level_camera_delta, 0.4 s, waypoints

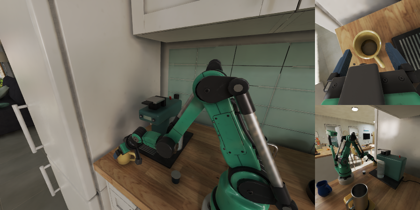R -138 364 417, -45 77 46, 71 0 71, 76. Camera 427, 0 35 94, 100 0 0

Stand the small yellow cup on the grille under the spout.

R486528514500500500479
